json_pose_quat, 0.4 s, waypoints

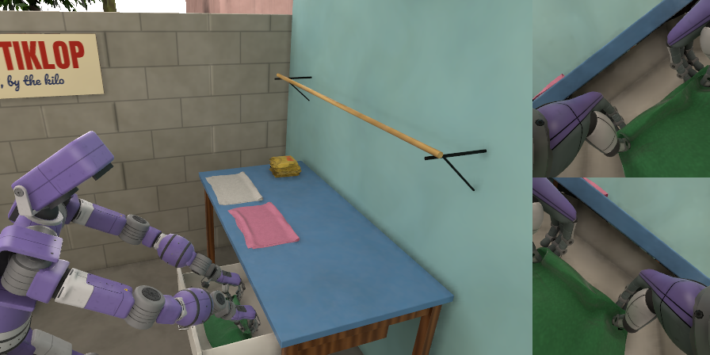R 689 -87 666, 14 1 -99, 99 9 14, 12, tips 15 34 125, 21 61 126, 4 61 125, -13 61 121. L 689 86 666, 15 -1 -99, -99 8 -15, 15, tips 15 -32 125, 21 -61 126, 4 -61 125, -12 -62 121. Base. Camera 360 -1159 1804, 31 85 -42, 94 -33 3
{"right": {"position": [0.689, -0.087, 0.666], "rotation": [0.051, 0.673, 0.736, 0.051], "gripper": 0.012, "thumb": [0.015, 0.034, 0.125], "index": [0.021, 0.061, 0.126], "middle": [0.004, 0.061, 0.125], "ring": [-0.013, 0.061, 0.121]}, "left": {"position": [0.689, 0.086, 0.666], "rotation": [0.049, -0.676, 0.733, -0.055], "gripper": 0.015, "thumb": [0.015, -0.032, 0.125], "index": [0.021, -0.061, 0.126], "middle": [0.004, -0.061, 0.125], "ring": [-0.012, -0.062, 0.121]}, "base": [0.000, 0.000, 0.000]}

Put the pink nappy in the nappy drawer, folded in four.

{"right": {"position": [0.693, -0.087, 0.668], "rotation": [0.057, 0.672, 0.736, 0.058], "gripper": 0.024, "thumb": [0.015, 0.027, 0.124], "index": [0.021, 0.067, 0.125], "middle": [0.004, 0.067, 0.125], "ring": [-0.013, 0.067, 0.121]}, "left": {"position": [0.693, 0.087, 0.669], "rotation": [0.057, -0.676, 0.733, -0.061], "gripper": 0.022, "thumb": [0.015, -0.027, 0.125], "index": [0.021, -0.066, 0.126], "middle": [0.004, -0.067, 0.125], "ring": [-0.012, -0.067, 0.121]}}
